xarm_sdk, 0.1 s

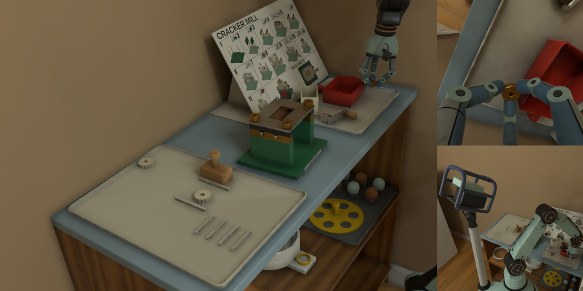R 240 -417 62, 13 2 -99, 91 -39 12, 18, tips 0 -17 146, 15 9 146, -15 8 146. Base. Camera 303 1030 713, 25 -82 -52, -97 -24 -9
arm.set_servo_cartesian([240.4, -416.5, 62.1, 173.3, -4.1, 67.3])
arm.set_gripper_position(110)
arm.move_thumb(0.0, -16.9, 145.8)
arm.move_index(15.1, 8.8, 145.9)
arm.move_middle(-15.2, 8.5, 145.6)
base.move(0.0, 0.0, 0.0)

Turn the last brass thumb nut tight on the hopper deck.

arm.set_servo_cartesian([240.4, -416.9, 65.0, 173.4, -4.1, 67.3])
arm.set_gripper_position(23)
arm.move_thumb(0.0, -4.9, 140.2)
arm.move_index(-0.6, 0.1, 137.3)
arm.move_middle(0.0, 0.1, 137.4)
base.move(0.0, 0.2, 0.0)
